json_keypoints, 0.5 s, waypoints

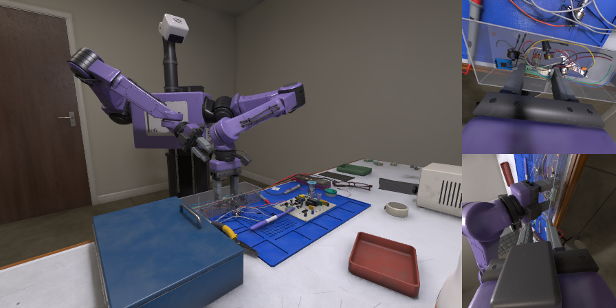R 296 227 152, 33 75 -57, -23 -53 -82, 30. L 358 300 28, 0 0 -100, 71 -71 0, 54. Camera 1009 419 294, -97 -15 -19, -15 99 -1
{"right": {"points": [256.4, 136.8, 221.0, 301.7, 239.9, 172.6, 290.2, 213.7, 131.7]}, "left": {"points": [357.2, 299.6, 147.6, 384.0, 273.8, 27.6, 331.3, 326.5, 27.6]}}

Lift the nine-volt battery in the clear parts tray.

{"right": {"points": [256.6, 137.1, 221.0, 301.9, 240.1, 172.6, 290.4, 213.9, 131.7]}, "left": {"points": [356.7, 300.7, 143.3, 380.8, 276.1, 23.2, 331.7, 325.2, 23.4]}}
